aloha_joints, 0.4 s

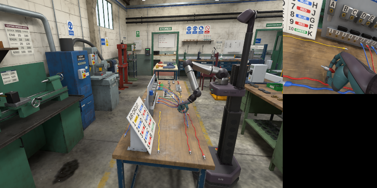R joints 7 76 47 118 35 -63 -22, 449 255 69, 8 33 -94, 97 -24 0, 2, tips 18 34 107, 19 56 109, 7 46 61, -10 43 54, -22 43 49. Torso joints 881. Base. Camera 596 1656 709, 17 -94 -31, -99 -17 -2
[0.114, 1.319, 0.826, 2.061, 0.617, -1.101, -0.379, 0.02, 0.018, 0.034, 0.107, 0.019, 0.056, 0.109, 0.007, 0.046, 0.061, -0.010, 0.043, 0.054, -0.022, 0.043, 0.049, 0.881, 0.000, 0.000, 0.000]

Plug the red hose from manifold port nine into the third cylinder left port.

[0.214, 1.189, 0.917, 2.159, 0.878, -1.243, -0.274, 0.00, 0.021, 0.058, 0.091, 0.024, 0.032, 0.090, 0.007, 0.046, 0.062, -0.010, 0.043, 0.056, -0.022, 0.042, 0.051, 0.880, 0.000, 0.000, 0.000]
